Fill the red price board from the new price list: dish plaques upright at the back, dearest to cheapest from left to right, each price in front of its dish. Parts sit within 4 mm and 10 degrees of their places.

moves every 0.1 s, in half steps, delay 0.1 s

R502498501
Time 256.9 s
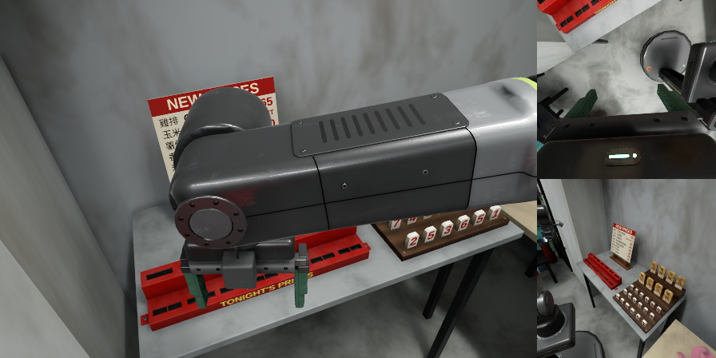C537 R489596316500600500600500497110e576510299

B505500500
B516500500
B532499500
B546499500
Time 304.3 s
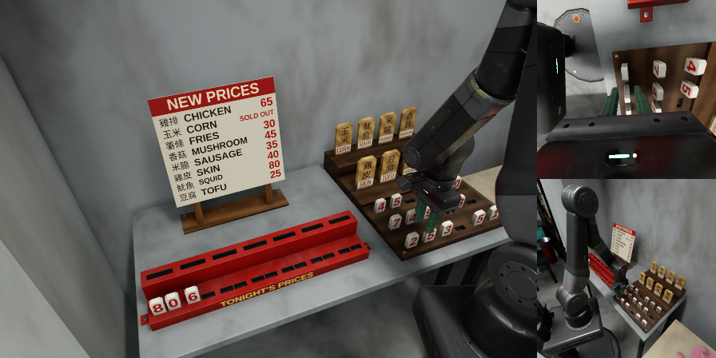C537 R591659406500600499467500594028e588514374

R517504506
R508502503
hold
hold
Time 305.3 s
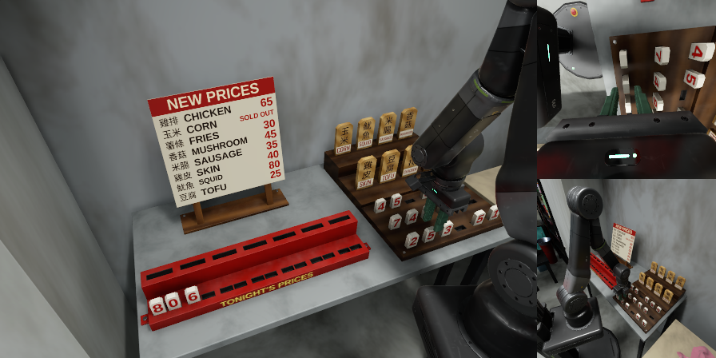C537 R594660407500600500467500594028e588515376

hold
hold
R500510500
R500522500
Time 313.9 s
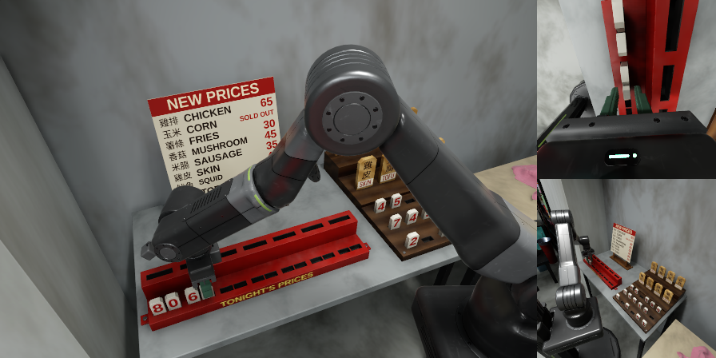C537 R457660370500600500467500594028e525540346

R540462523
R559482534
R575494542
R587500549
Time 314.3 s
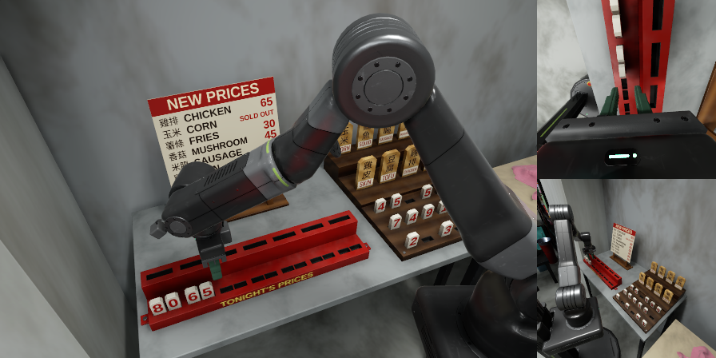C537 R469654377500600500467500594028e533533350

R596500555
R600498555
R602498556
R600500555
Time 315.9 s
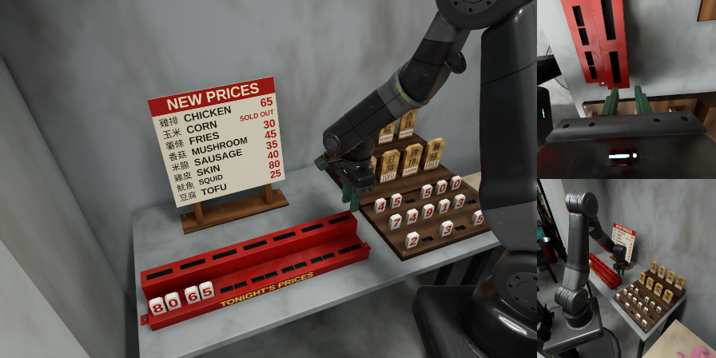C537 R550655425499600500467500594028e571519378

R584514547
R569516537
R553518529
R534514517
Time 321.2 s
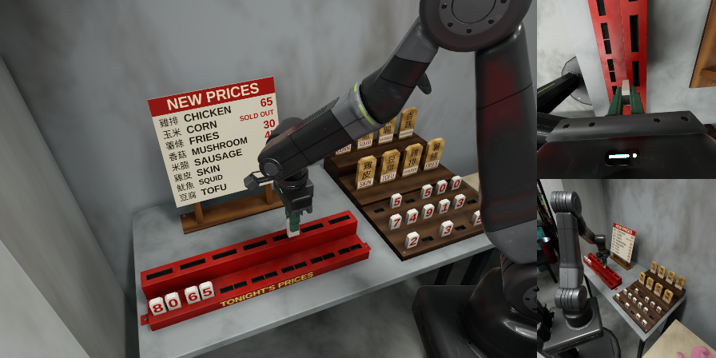C537 R502647395500600500467500594011e553521357

R407504445
R408512443
R412520445
R417528451
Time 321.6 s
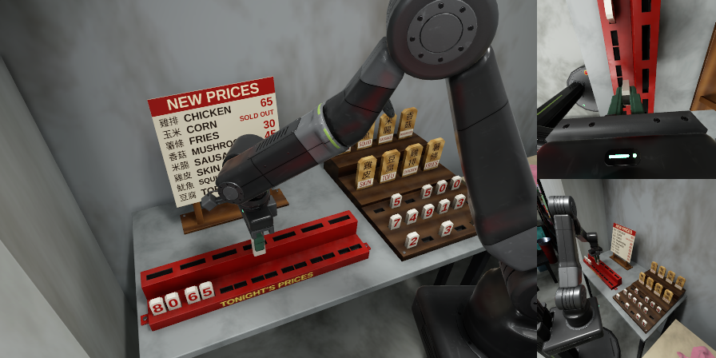C537 R479650381500600500467500594011e541527352

R428536456
R442540465
R457538475
R475532484
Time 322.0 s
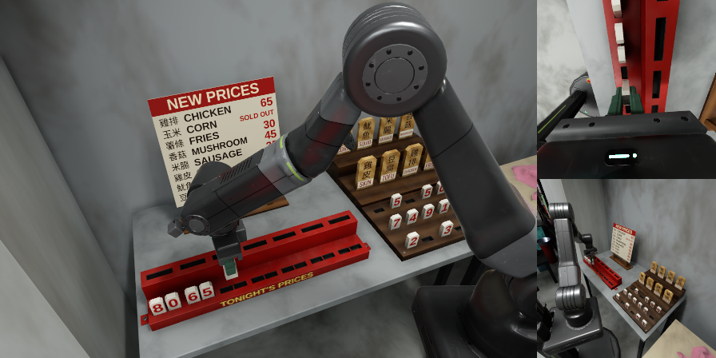C537 R468658375500600500467500594011e530535349

R489524491
R497514498
hold
R502500501
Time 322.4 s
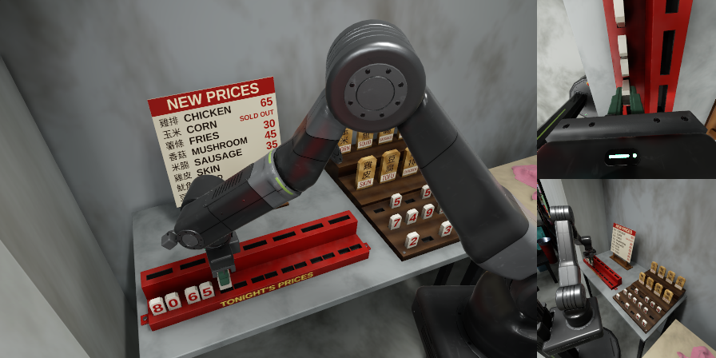C537 R466661373500600500467500594011e528537348

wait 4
R503498502
hold
hold
hold
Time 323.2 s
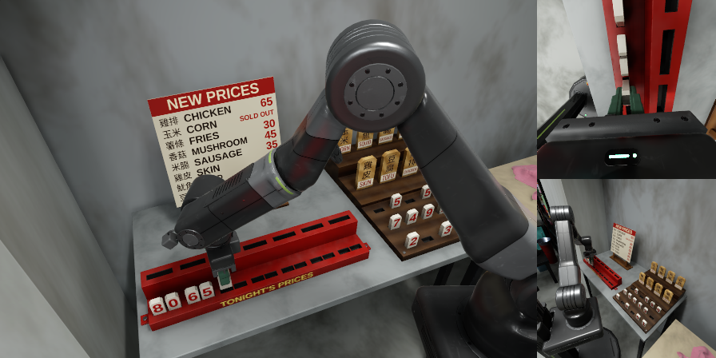C537 R467661374500600500467500594011e528537348

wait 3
R502502501
R502506501
R502510501
R503510499
R503510499
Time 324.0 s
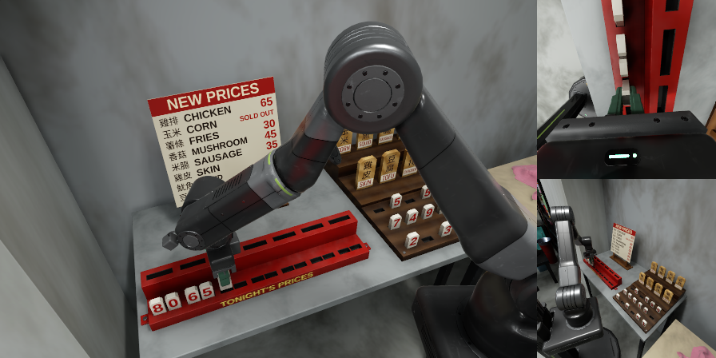C537 R467663374500600500467500594011e527538349

R503510499
R502512501
R500512500
R500510500
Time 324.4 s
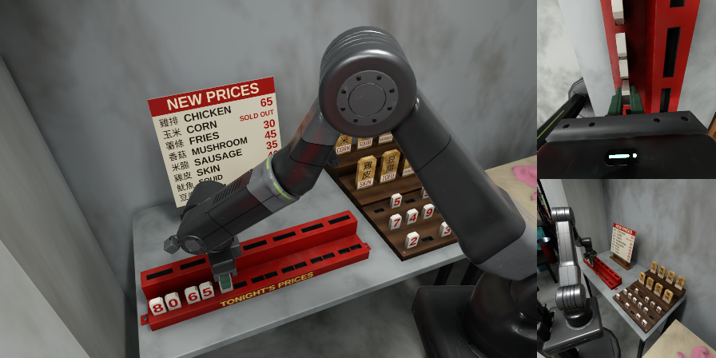C537 R467666374500600500467500594011e525540349

R503510499
R503508499500500500517
hold
hold
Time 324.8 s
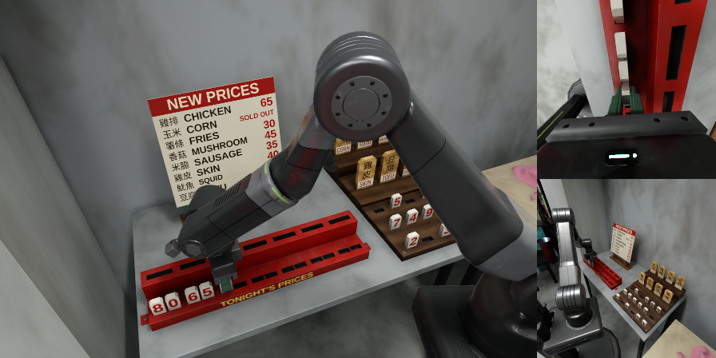C537 R467668373500600500467500594012e524541349

hold
hold
hold
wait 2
R502488501
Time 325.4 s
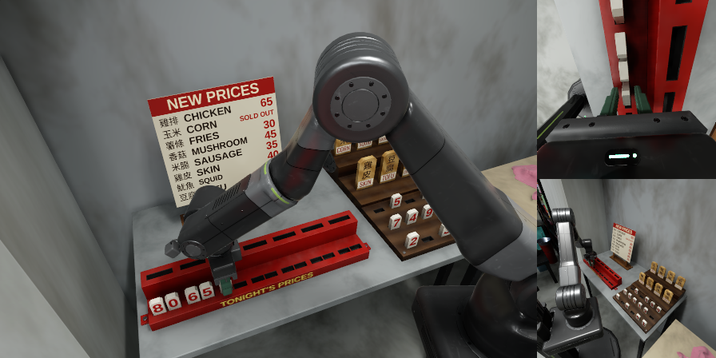C537 R467668373500600500467500594028e524541349

R503476502
R507452504
R513434506
R525440514
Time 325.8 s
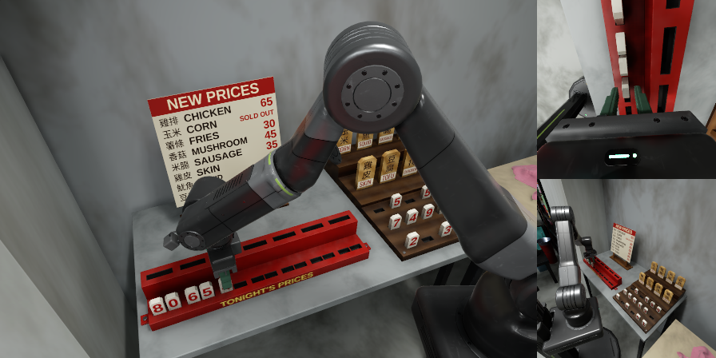C537 R468659374500600500467500594028e530535349

R541464522
R561484535
R577494543
R591498551
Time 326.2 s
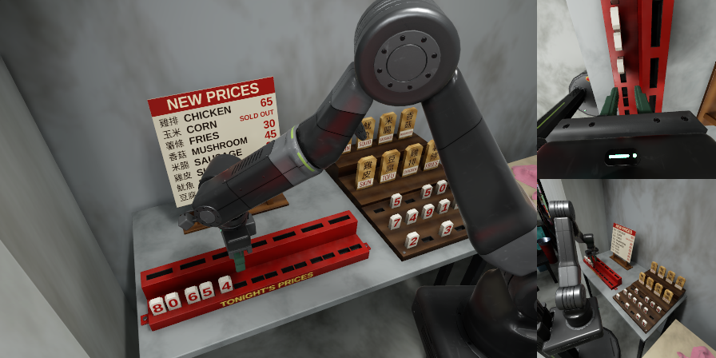C537 R479654381500600500467500594028e538529352

R598498554
R602498556
R602500556
R601500558
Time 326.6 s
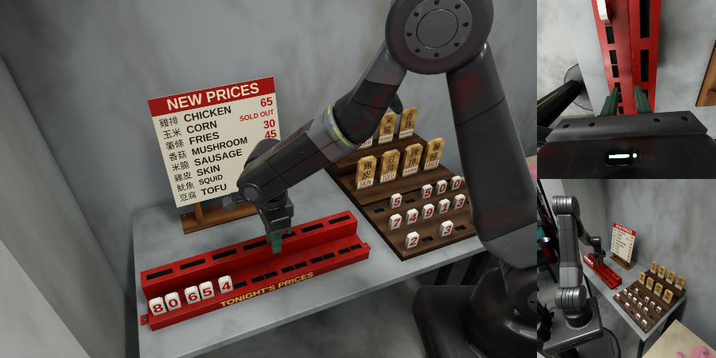C537 R503654395500600499467500594028e548524358

R602500556
R602500556
R602498556
R602498556
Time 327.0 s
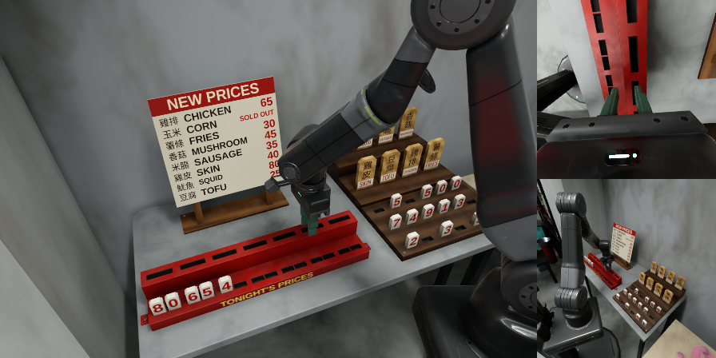C537 R525654407499600499467500594028e558520365

R602500556
R602500556
R601500558
R602502556
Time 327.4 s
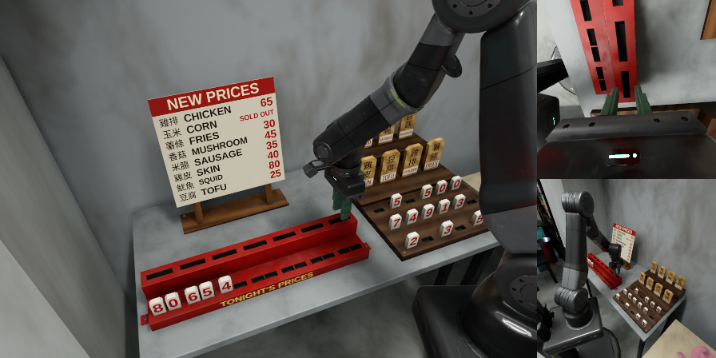C537 R546654420499600499467501594028e567519372

R602506556
R600508555
R599512557
R594512554
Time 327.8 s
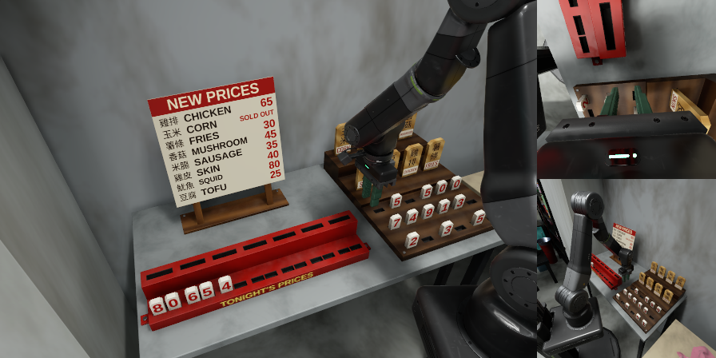C537 R565656430499600499467501594028e576520381

R587514549
R570514538
R553512529
R533510519
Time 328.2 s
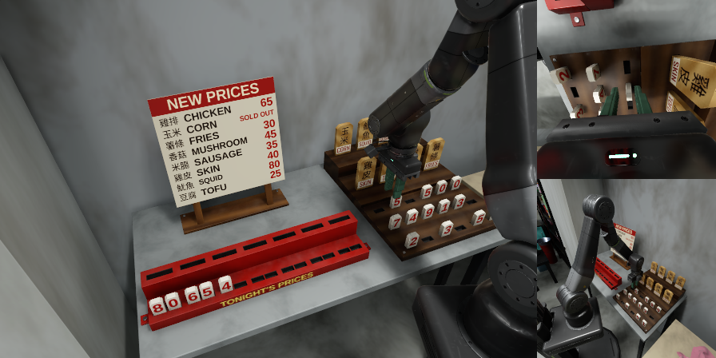C537 R581659440500600499467500594028e582522389

R520506510
R509504504
hold
hold
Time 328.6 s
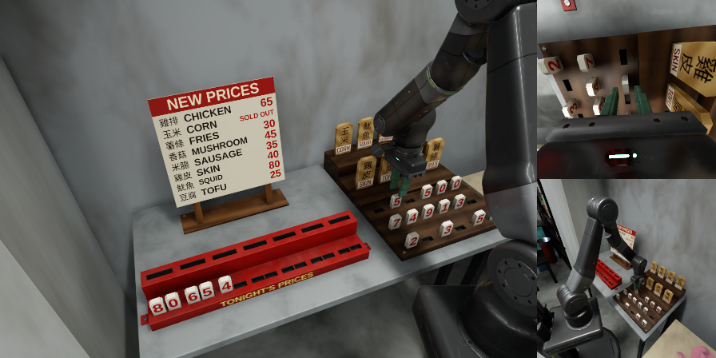C537 R582660441500600500467500594028e583523392

hold
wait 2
R498498496
hold
R500500496
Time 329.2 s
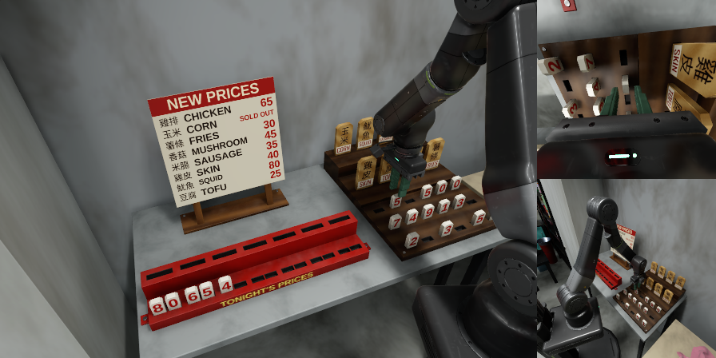C537 R582660440500600500467500594028e583523391

hold
hold
R501508498
R501522498
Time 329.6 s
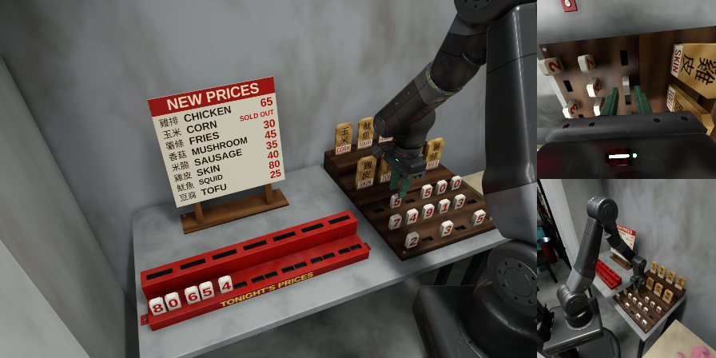C537 R582661440500600500467500594028e583523392

R501534498
R501536498
R501530498
R500520500
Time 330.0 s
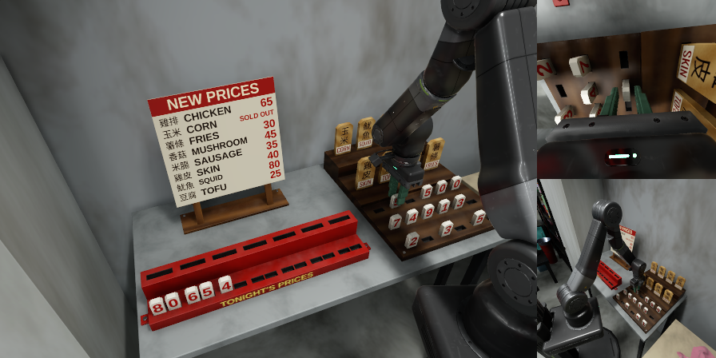C537 R582668440500600500467500594028e581527397

R501510498
hold
hold
R501498498500500500472
hold
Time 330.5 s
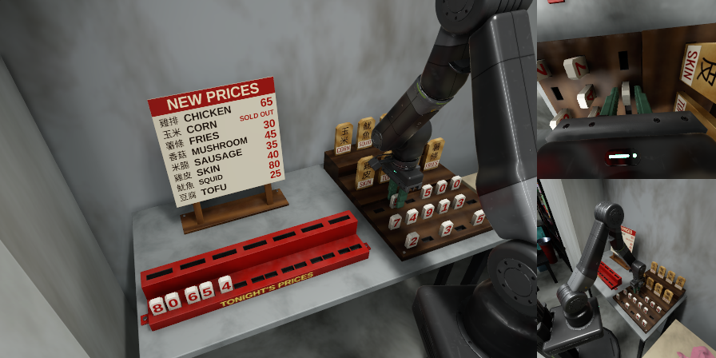C537 R582670440500600499467500594028e580528399

hold
hold
hold
hold
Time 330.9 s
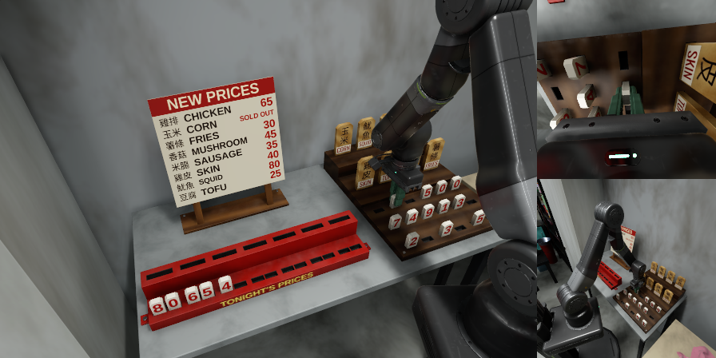C537 R582670440500600499467501594011e580528399

R501496498
R501490498
R499478497
R498452496
R494428494
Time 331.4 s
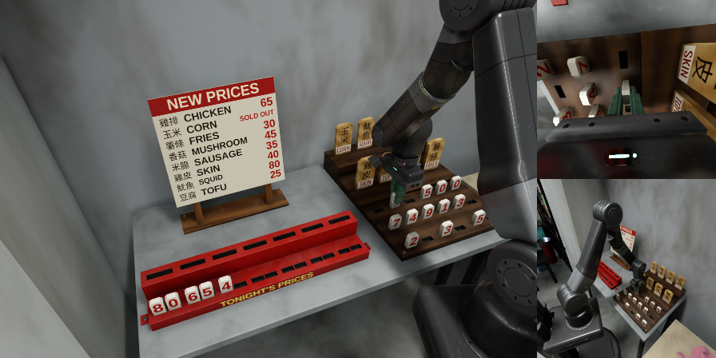C537 R582662440500600500467500594011e581525395

R483416489
R471420482
R455440471
R438464463
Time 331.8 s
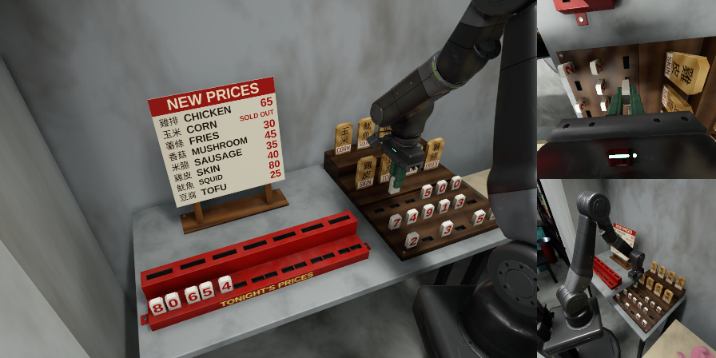C537 R574648436500600500467500594011e583517380

R421484453
R410496447
R407500445
R407500442
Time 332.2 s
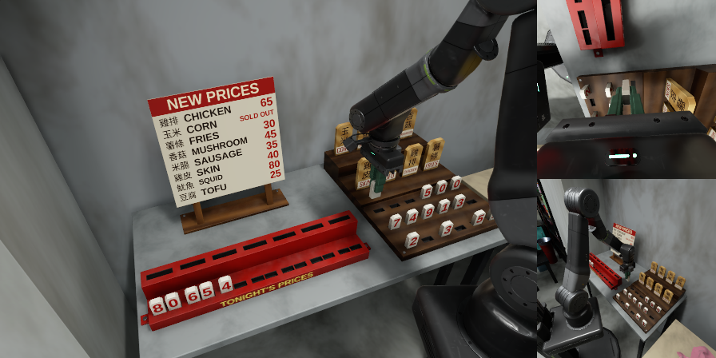C537 R555647424501600500467500594011e577516372

R404500443
R404500443
R404500443
R404500443
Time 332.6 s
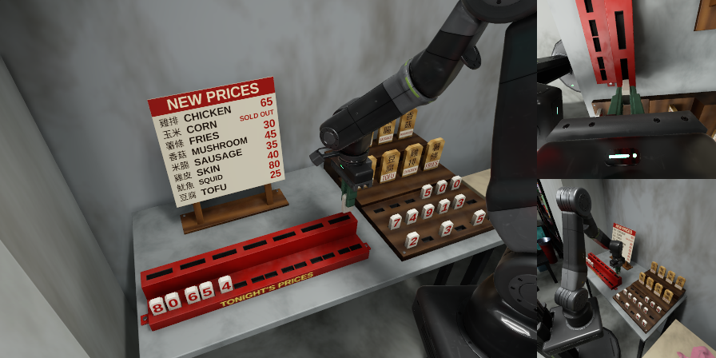C537 R537647414501600500467500594011e569516365

R404500443
R404498443
R404498443
R404500443
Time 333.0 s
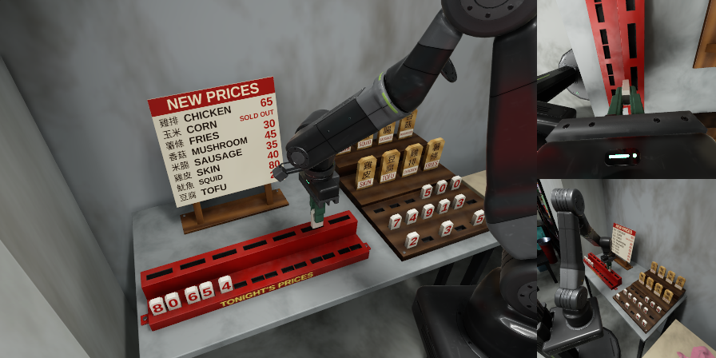C537 R516647401501600500467500594011e560518360

R404500445
R405502444
R405508444
R407518445
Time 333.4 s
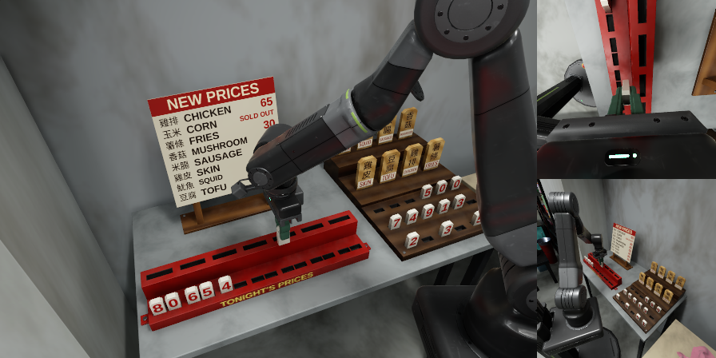C537 R493648387501600500467500594011e550522354

R412528448
R422536454
R438540463
R454540472
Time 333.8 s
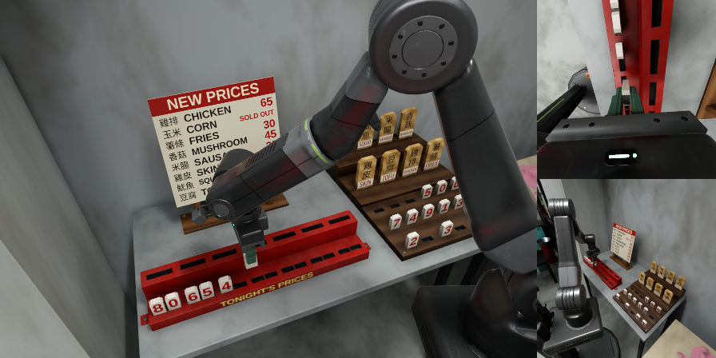C537 R479655379501600500467501594011e537530351

R473534483
R487526491
R495516497
hold
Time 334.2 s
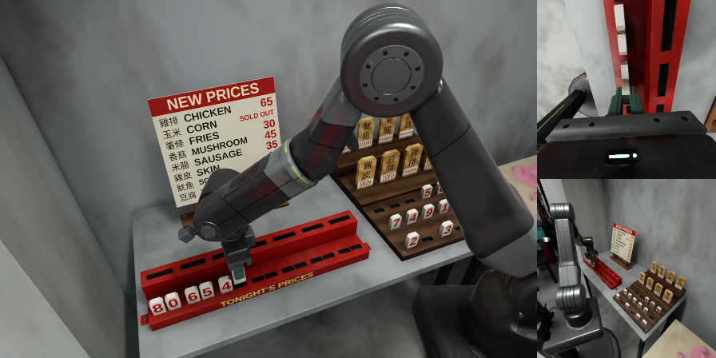C537 R474661376500600499467501594011e531534350

hold
R502498501
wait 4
R503498502
hold
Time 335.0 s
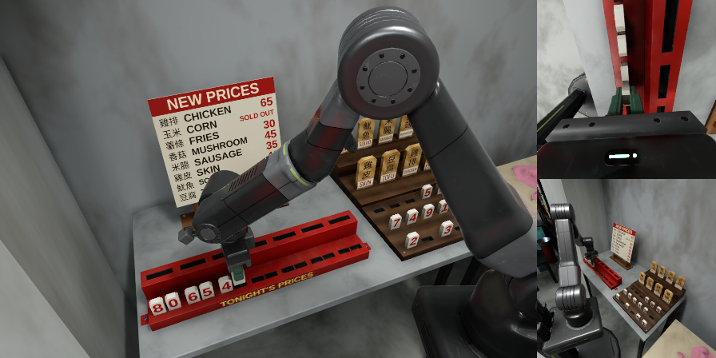C537 R474661376500600500467501594011e531534350

hold
R502500501
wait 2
R503504499
R503508499
R502510501
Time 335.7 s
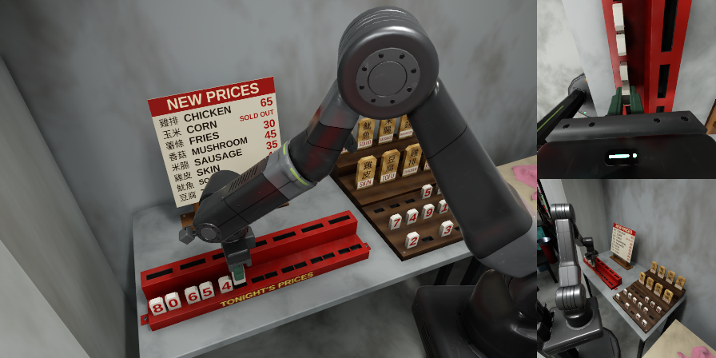C537 R474662376500600499467501594011e531535350

R502510501
R502510501
R503512499
R503512499
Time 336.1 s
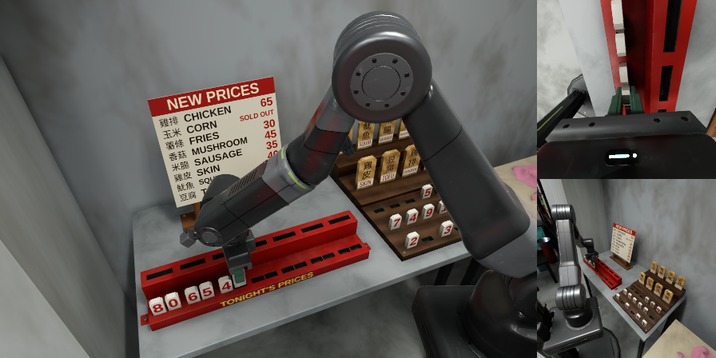C537 R474664376500600499467501594011e530536351

R502514501
R500510500
R502508501502500501517
R502506501
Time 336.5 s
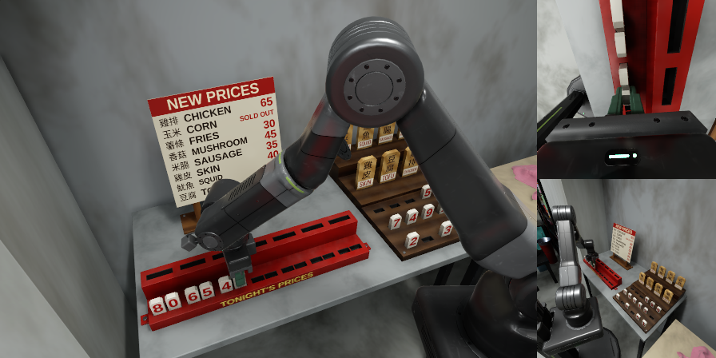C537 R474667376500600500467500594011e528537351

hold
hold
hold
hold
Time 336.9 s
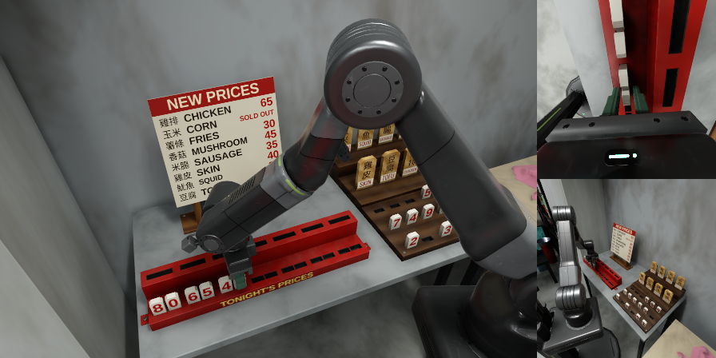C537 R474668376500600500467500594028e528538351

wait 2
R503490499
R503478499
R506454502
R509438504
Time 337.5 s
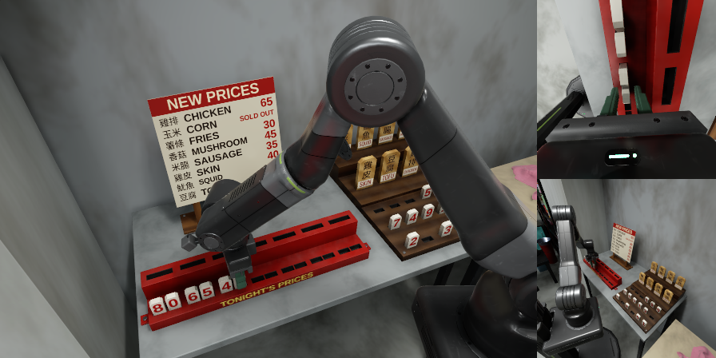C537 R475665376500600500467500594028e531535350

R523442508
R536460514
R556478524
R571492530
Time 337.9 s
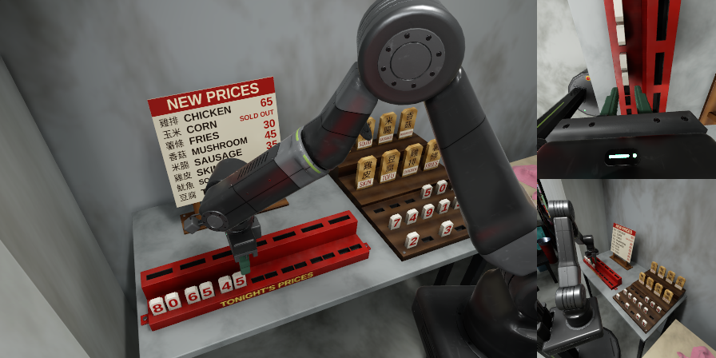C537 R482654380500600500467500594028e539528351

R587498535
R595500537
R600498541
R603498540
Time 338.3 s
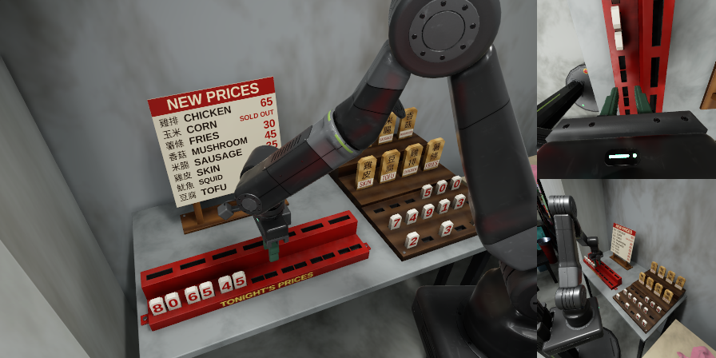C537 R501654388499600500467500594028e549522355

R604498541
R604500541
R602500542
R602498542
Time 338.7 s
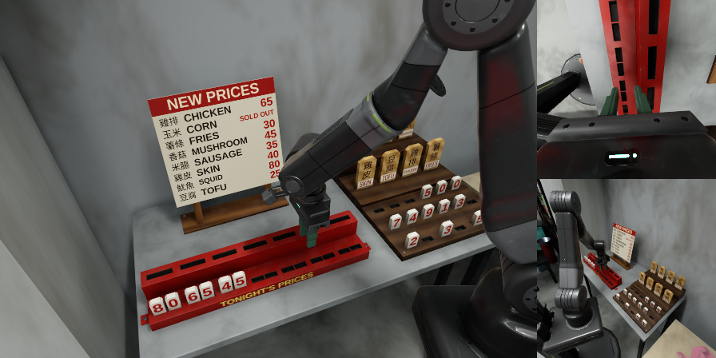C537 R521654396499600500467500594028e560518360

R603498540
R603500540
R603500540
R602500542
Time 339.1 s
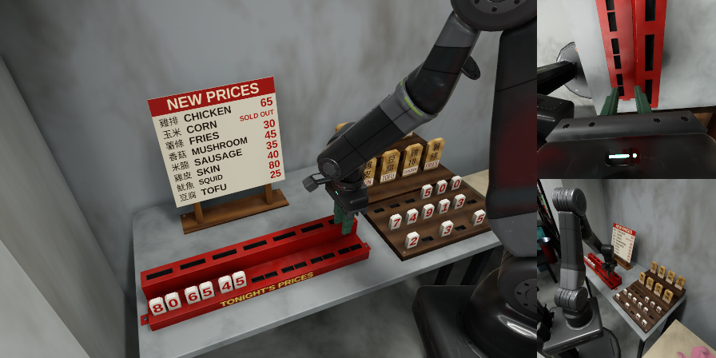C537 R542654405499600500467500594028e569516365

R603502540
R603506540
R602508542
R600512541
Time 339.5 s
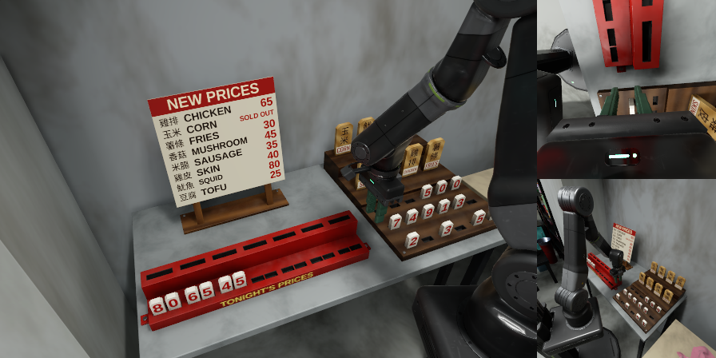C537 R566655415499600500467500594028e578515372

R592514538
R583514534
R566514526
R549512520
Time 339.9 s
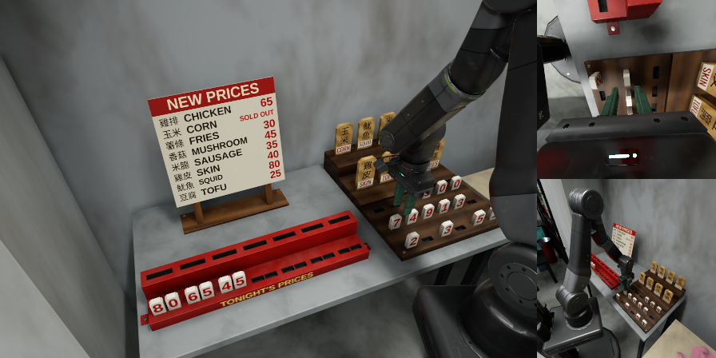C537 R582658421499600500467500594028e584517380

R530510512
R516508508
hold
R503500499
